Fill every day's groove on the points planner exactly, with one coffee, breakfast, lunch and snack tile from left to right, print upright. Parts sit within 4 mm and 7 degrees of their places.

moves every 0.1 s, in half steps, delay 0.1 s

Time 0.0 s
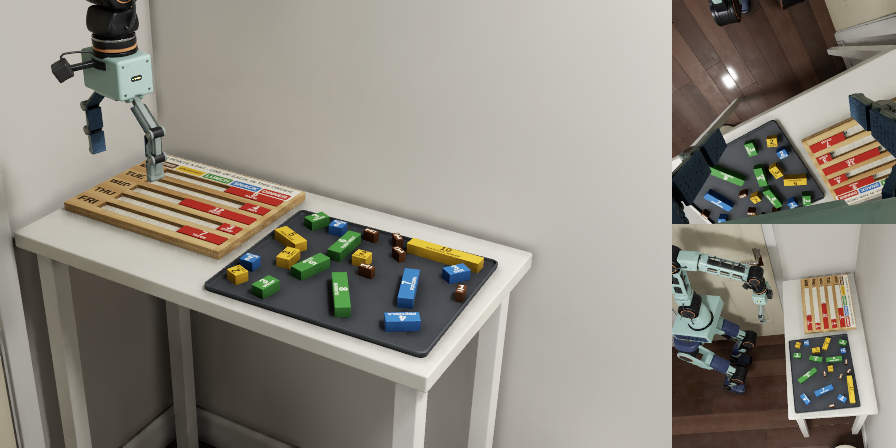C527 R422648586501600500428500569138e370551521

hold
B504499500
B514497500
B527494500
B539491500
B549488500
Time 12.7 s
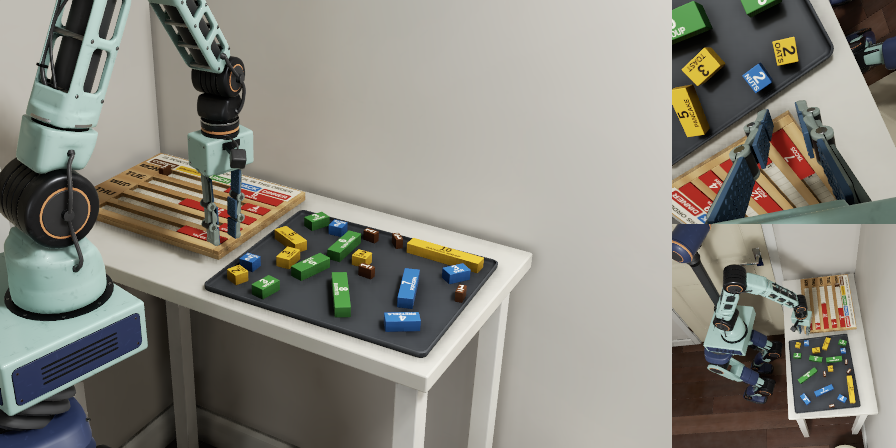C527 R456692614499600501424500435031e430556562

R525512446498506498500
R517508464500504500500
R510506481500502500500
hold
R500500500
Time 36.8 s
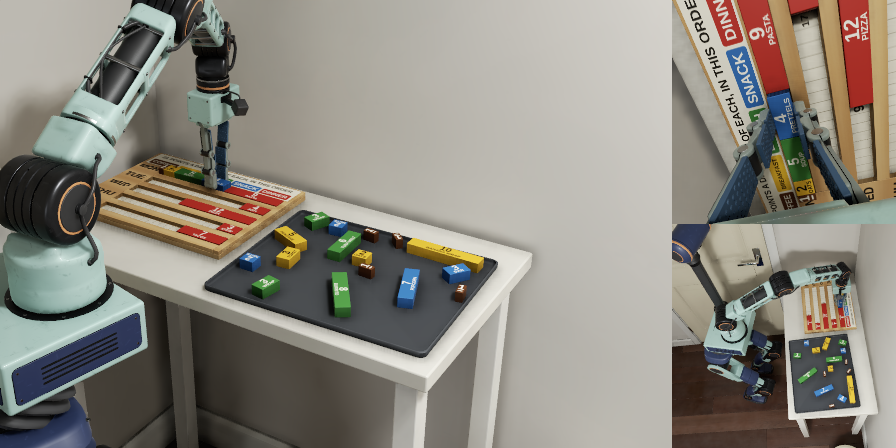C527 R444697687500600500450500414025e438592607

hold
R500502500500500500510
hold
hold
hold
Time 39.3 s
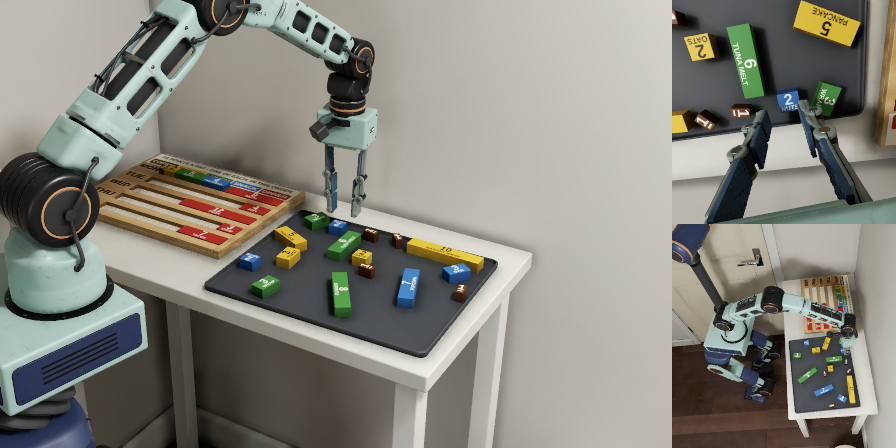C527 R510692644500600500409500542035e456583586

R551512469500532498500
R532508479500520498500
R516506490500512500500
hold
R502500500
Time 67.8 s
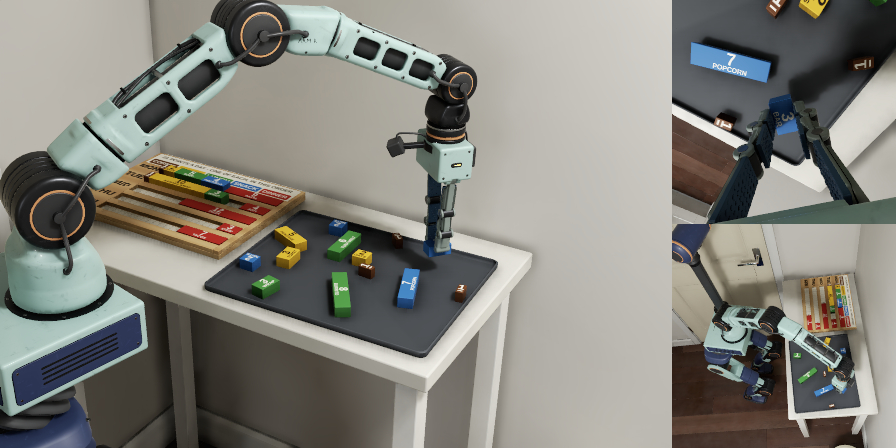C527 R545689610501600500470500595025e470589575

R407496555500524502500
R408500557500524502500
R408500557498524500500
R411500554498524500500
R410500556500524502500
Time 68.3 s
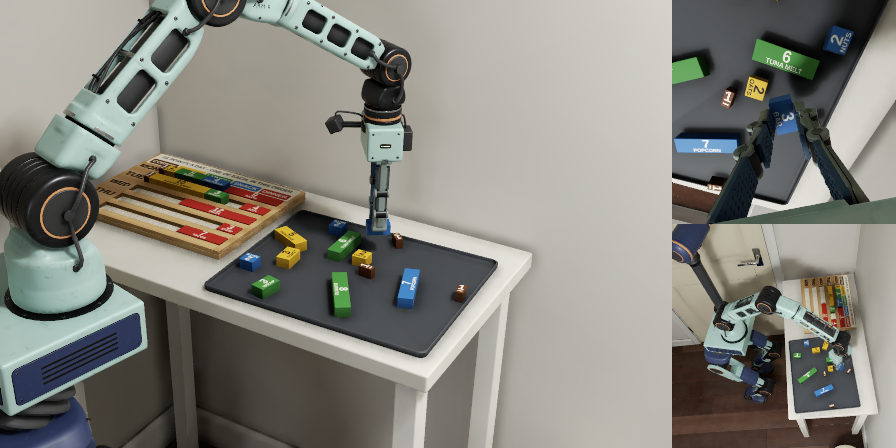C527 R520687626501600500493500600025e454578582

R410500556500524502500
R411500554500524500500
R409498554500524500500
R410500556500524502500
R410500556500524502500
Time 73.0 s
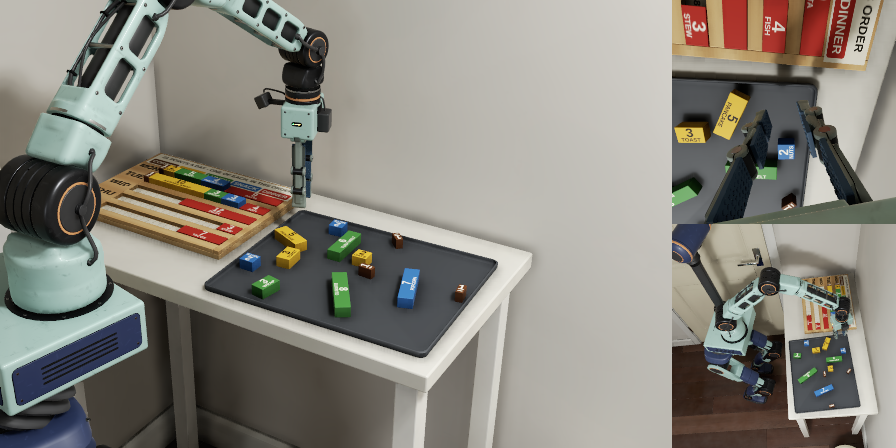C527 R490690651500600500516500599035e439578594

R598506459502472498500
R598508459500472500500
R599512458500472500500
R592514462500474500500
R579514467502478500500
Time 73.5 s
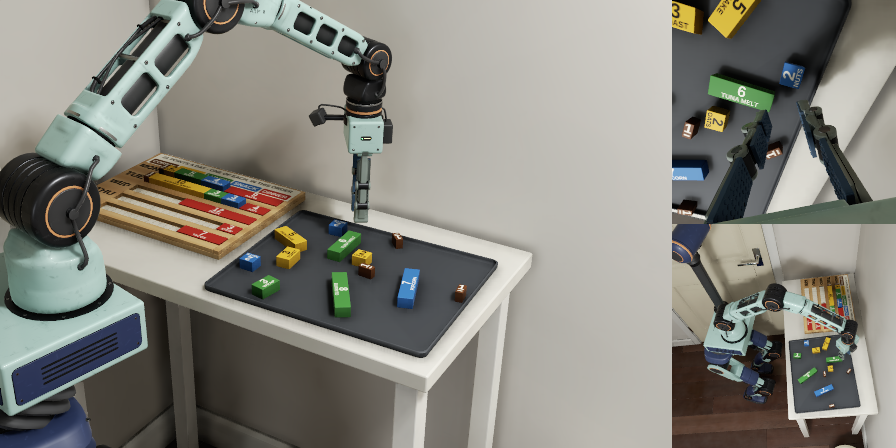C527 R517691639500600500489500599035e455585589

R558512475502484498500
R539508483500490498500
R519504492500494498500
hold
hold
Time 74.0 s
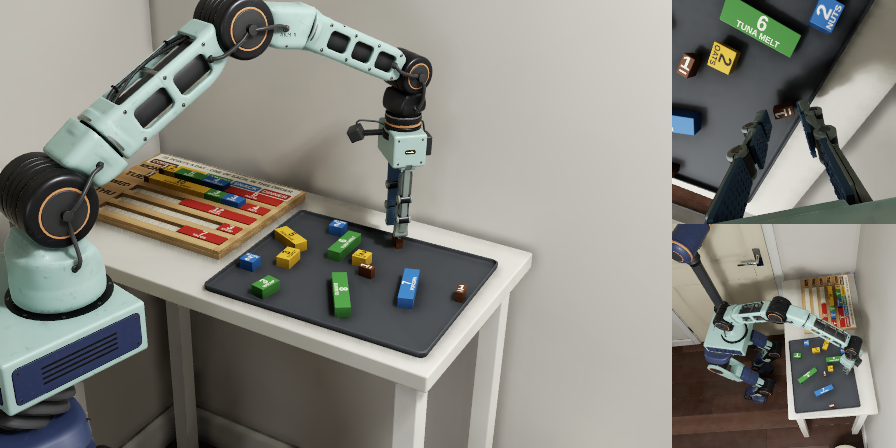C527 R532694633500600500475500597035e464592586

R500500502
hold
hold
R500516500
R500528500
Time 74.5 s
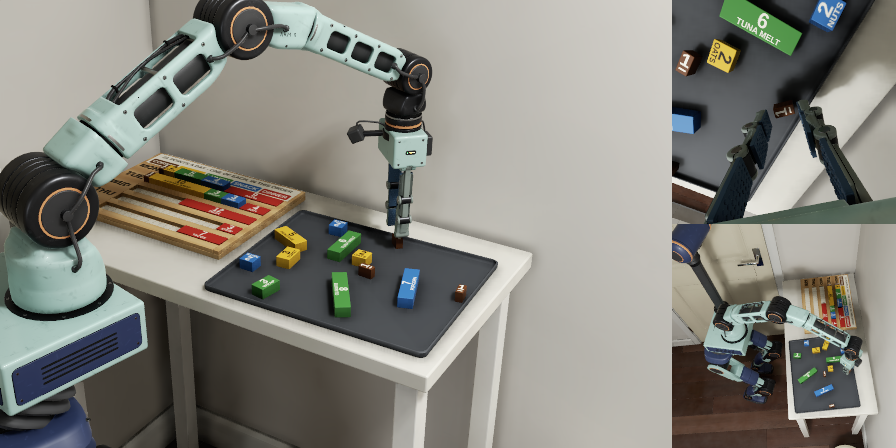C527 R532694633500600500475500597035e464592587

R500526500
R500512500500502500479
hold
hold
hold
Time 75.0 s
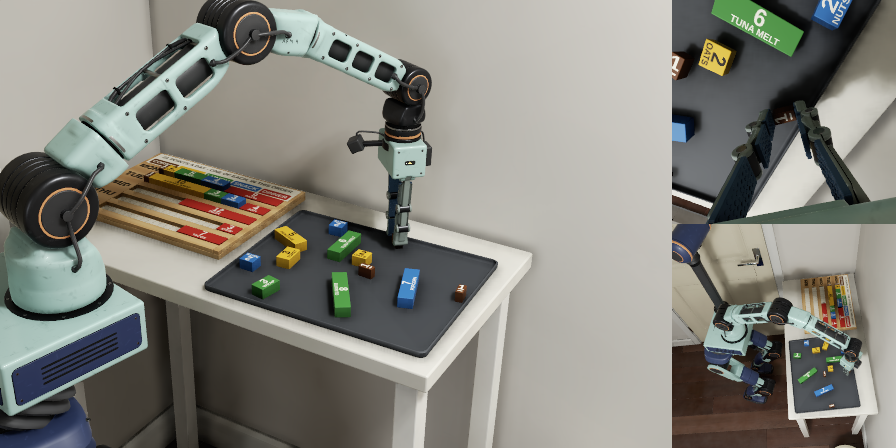C527 R532699633500600500476500597026e465594587

R500496500
R500480500
R498462500500498500500
R487458505500492500500
R472466512500484500500
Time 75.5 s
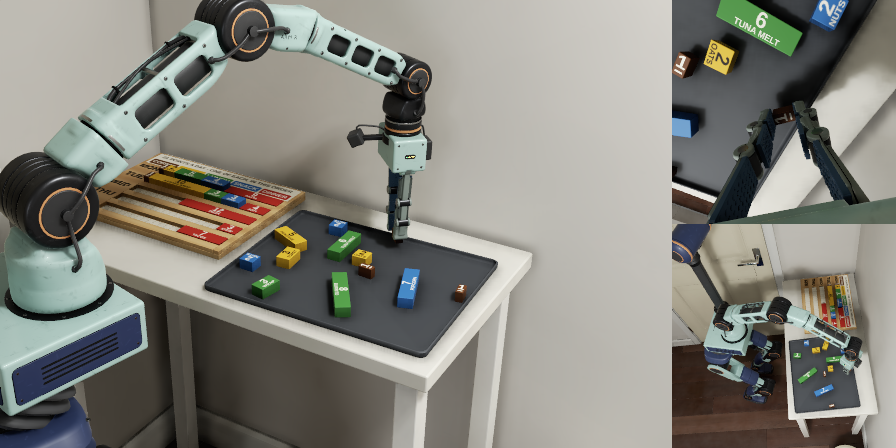C527 R532695633500600500476500597025e464592587

R445476522500472500500
R421482531500458500500
R407486534500452500500
R404492537498450502500
R404496537498450502500
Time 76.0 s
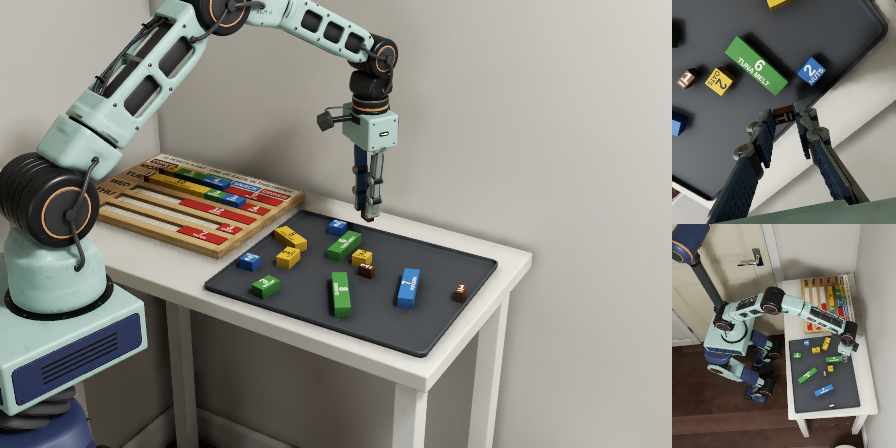C527 R515688640501600500448500585025e455582586

R404500537500450502500
R404498537500450500500
R403500535500450500500
R404500537500448502500
R406500537500450502500
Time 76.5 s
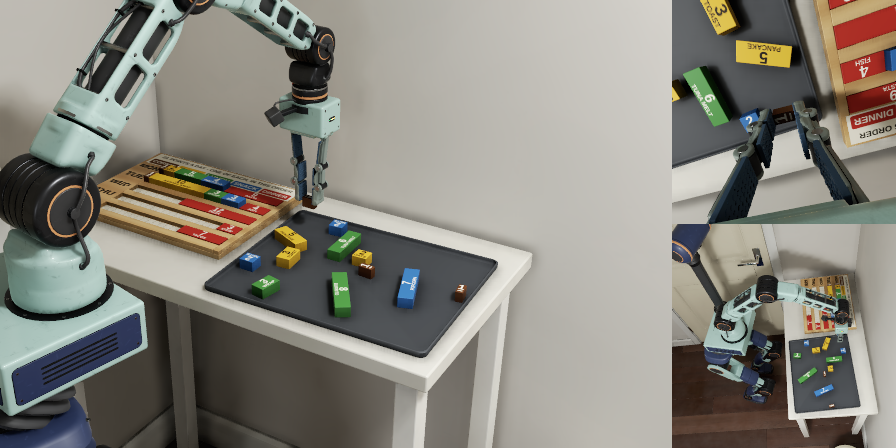C527 R489688650501600500414501551025e445575587

R406500537500450500500
R404500537500450500500
R403500535500450502500
R404500537500450502500
R406500537500450502500
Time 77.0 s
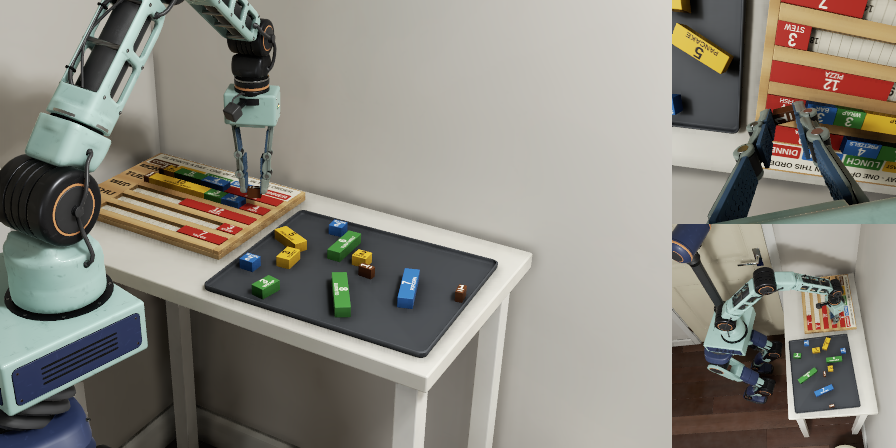C527 R462688660500600500400500505025e437573590

R404500537500450502500
R404500537500450502500
R406500537502450500500
R404502537502448500500
R404504537500448500500
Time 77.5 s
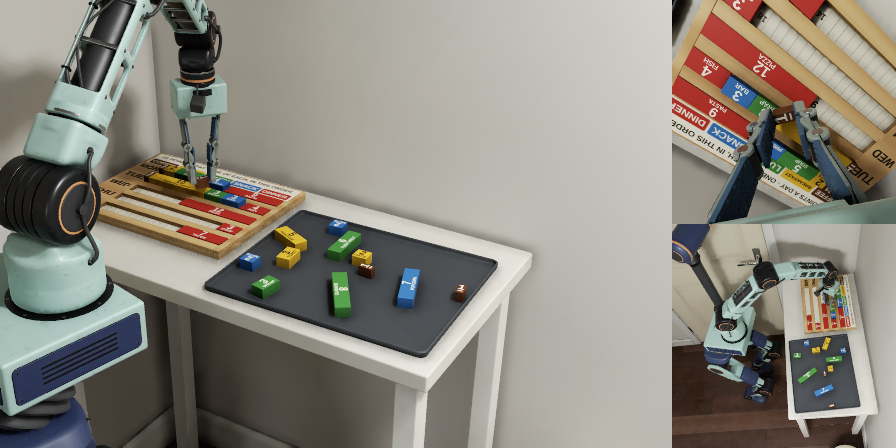C527 R436688671500600500409500458025e430574595

R406506537500450502500
R407508534500452502500
R418508530502458500500
R430510527502464500500
R453508518500476502500
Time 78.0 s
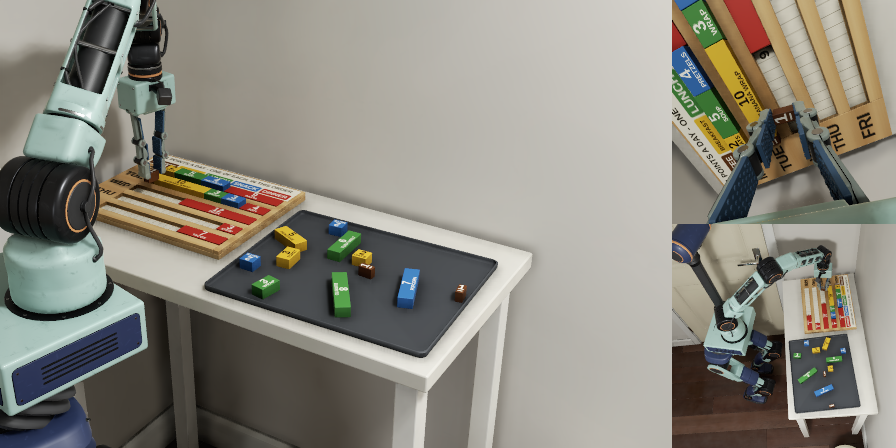C527 R411689681500600500438500422025e423580603

R473504510500486502500
R489502504
R496500501500498500500
R500500500
hold
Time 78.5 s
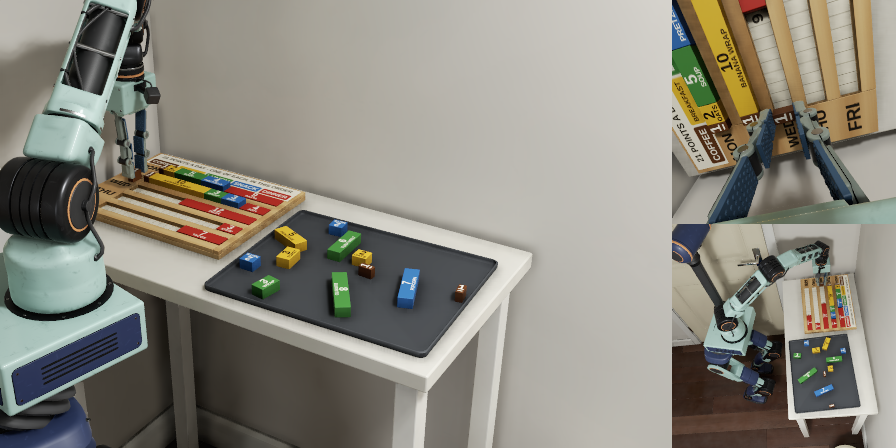C527 R404691684500600500449500414025e421583606

R500502500
R502508502
R502516502
R500520500
R498522500
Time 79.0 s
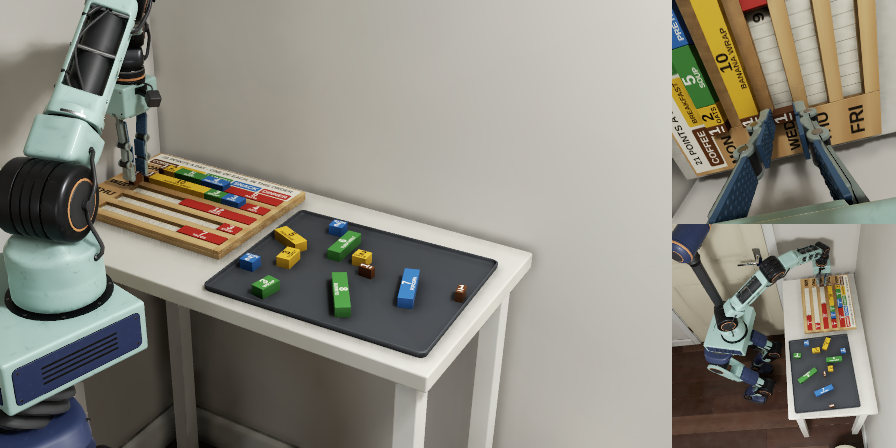C527 R404693684500600500449500414025e421584607

R498520500
R498516500
R500510500
R500506500500500500510
hold
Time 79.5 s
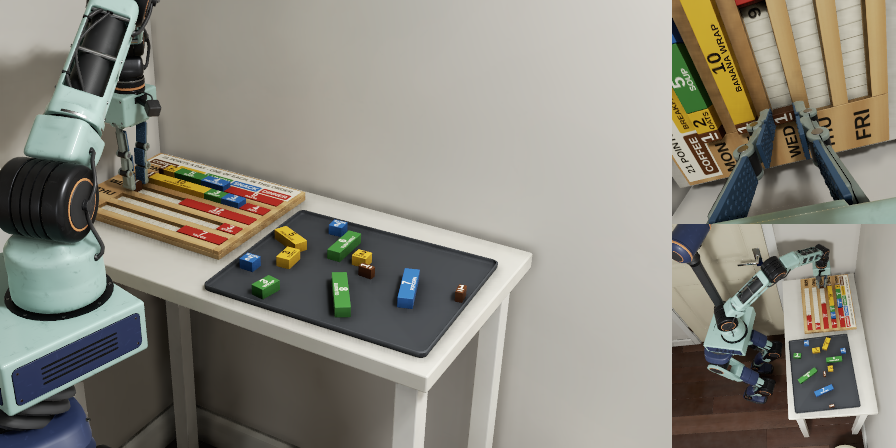C527 R403697684500600500449500414025e421586609

hold
hold
R500496500
R500482500
R502468500
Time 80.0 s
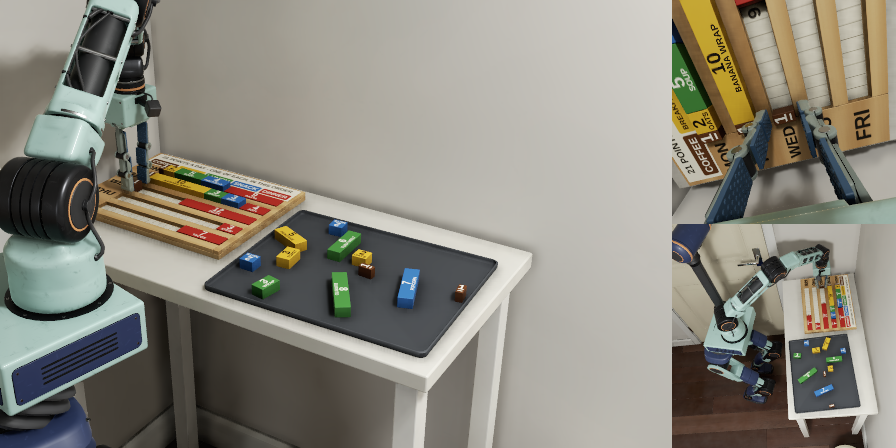C527 R403697684500600500449499414035e421586609

R510470492500506500500
R522480481500514500500
R545488462500524500500
R564490445500534500500e529460455
R576492437500540500500
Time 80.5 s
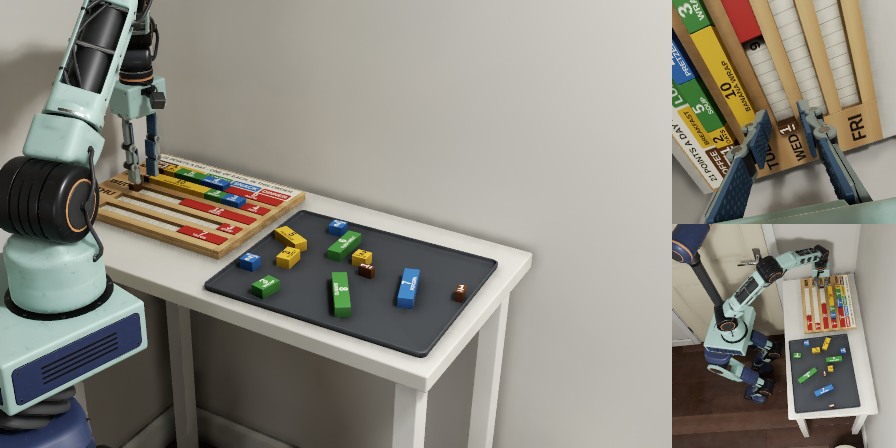C527 R411691678500600500437500422035e422580603

R578496434498542500500
R579498432498542500500
R580500434498542500500
R580500434500542498500
R580500434500542498500
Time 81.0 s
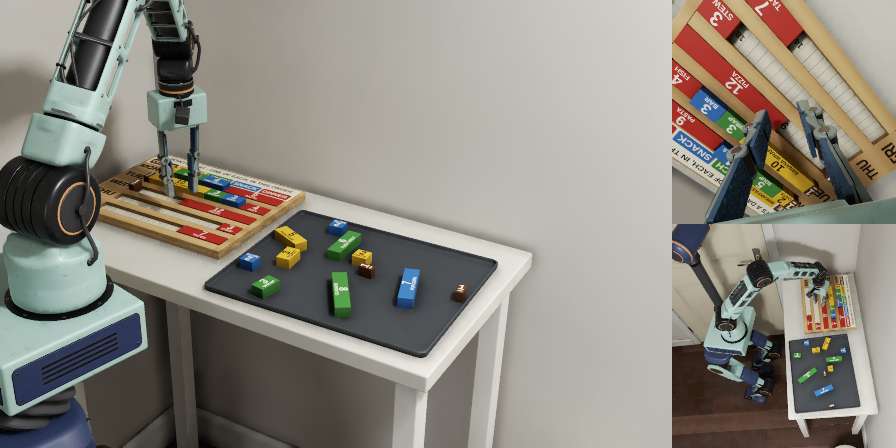C527 R432690659499600500412500453035e429569589

R578500432498542500500
R578500434498542500500
R578500434498542500500
R580500434498542500500
R578504434498542498500
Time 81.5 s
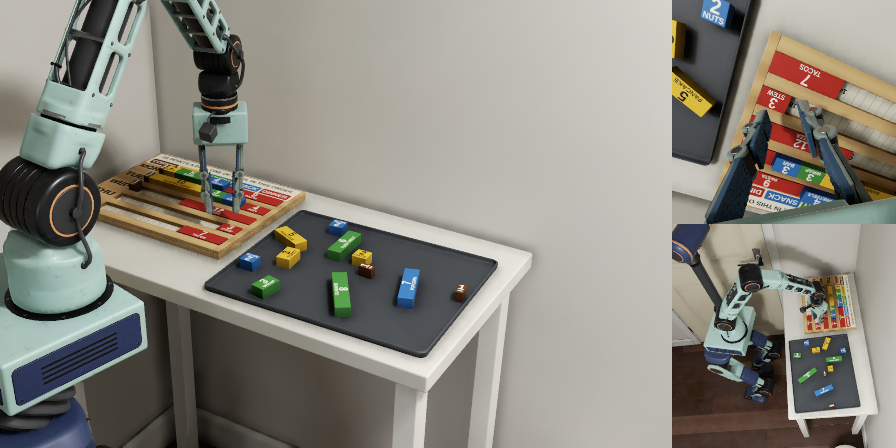C527 R454690640499600500400499492035e433563578

R578506434500542498500
R578508434500540498500
R576512437498540500500
R568514445498536500500
R555514453500530500500
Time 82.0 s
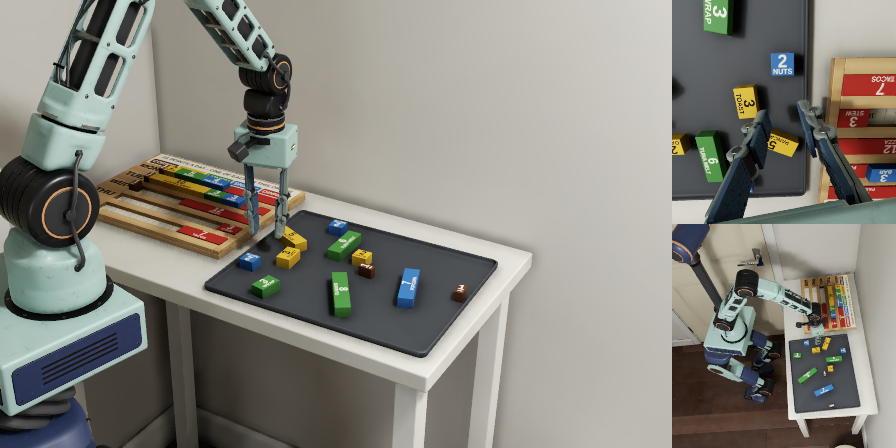C527 R475692622499600500405499531035e437562571

R538512467500520498500
R524508480500512498500
R510504492
hold
hold
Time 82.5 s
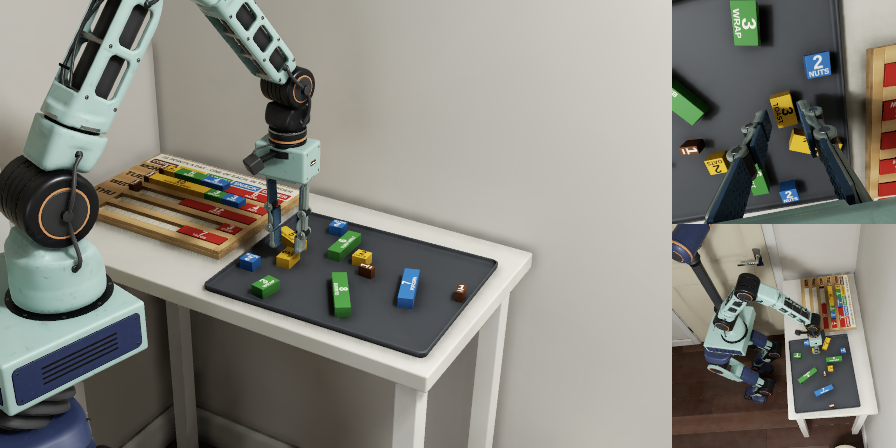C527 R483695616500600501410500544035e441563569

hold
R500514500500502500500
R502526502
R500524502
R500514502500500500479
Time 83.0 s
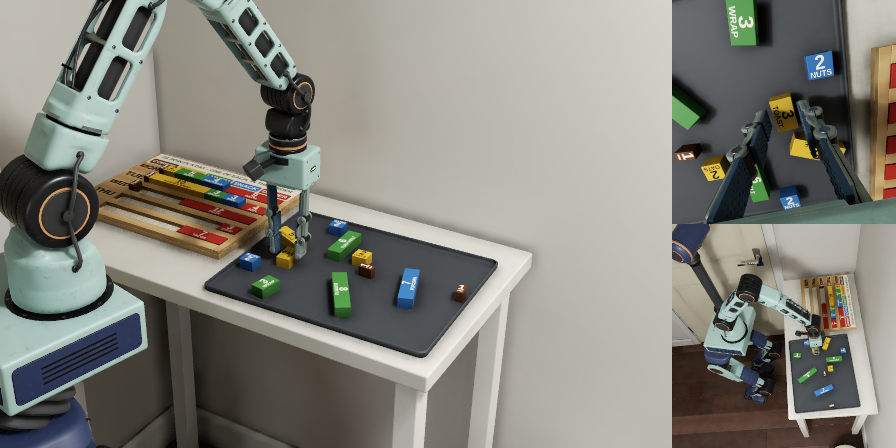C527 R483698616500600500410500544035e442564570

hold
R500502500
hold
R500496500
R500478500
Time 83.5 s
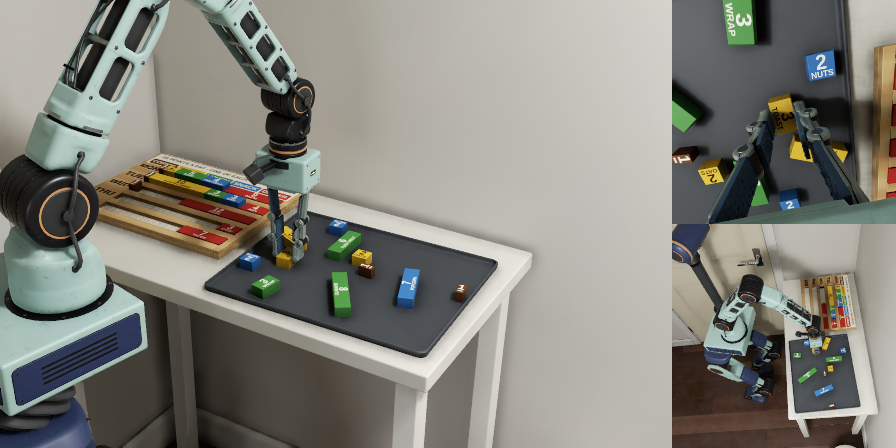C527 R483699616500600500410500544025e443565571

R498460500500502500500
R488458509500508500500
R476466522500516500500
R454476543498530500500
R433480559498542500500
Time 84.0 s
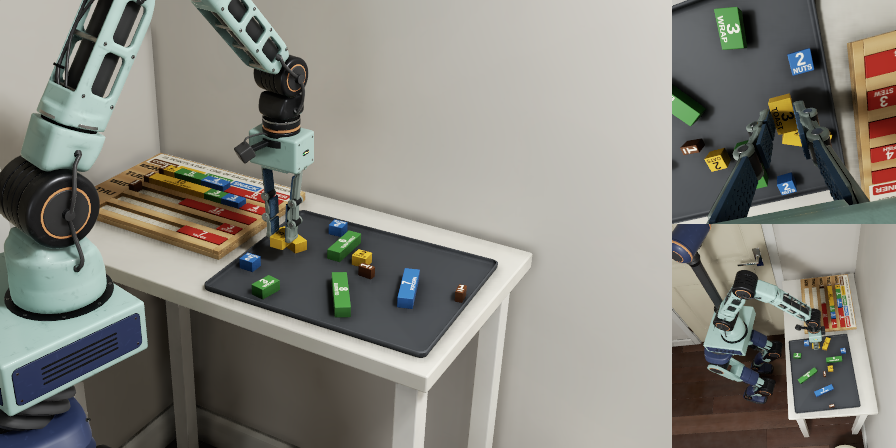C527 R479690619500600500415500553025e438561569

R421488568500548500500
R419492569500552500500
R417496571500554500500
R417500571500554500500
R417500571500554500500
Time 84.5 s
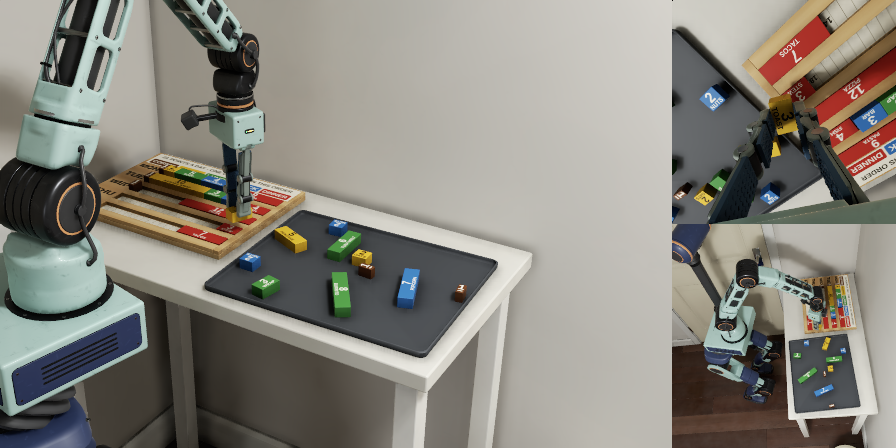C527 R457687638500600500448500586025e427561577

R419500571502554502500
R419502569502552502500
R417500571500552500500
R417502571500554500500
R419504571500554500500
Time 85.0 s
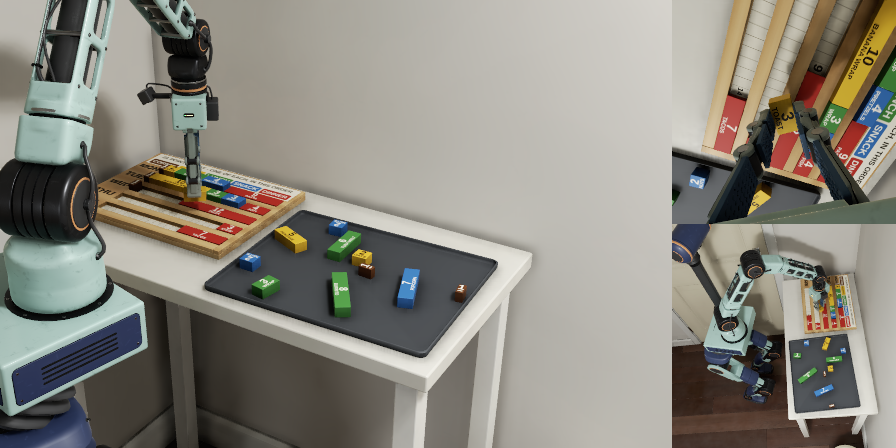C527 R435687658500600500496500600025e416566589

R421506570500552500500
R419510571502552500500
R427510561502546500500
R443508549502538500500
R462508535502526502500
